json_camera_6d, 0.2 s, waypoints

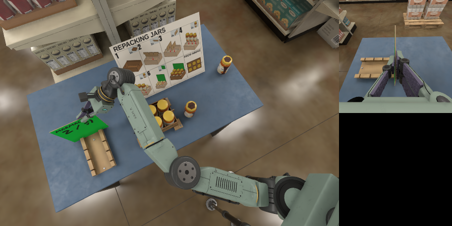R -338 19 673, -72 55 43, -45 -84 32, 2. Base. Camera 823, 0 -33 -94
{"arm": {"position": [-0.338, 0.019, 0.673], "rotation": [-0.530, -0.039, -0.847, -0.446, -0.837, 0.318], "gripper": 0.002}, "base": [0.000, 0.000, 0.000]}

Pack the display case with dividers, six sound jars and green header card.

{"arm": {"position": [-0.338, 0.017, 0.669], "rotation": [-0.527, -0.033, -0.849, -0.447, -0.839, 0.311], "gripper": 0.000}, "base": [0.000, 0.000, 0.000]}
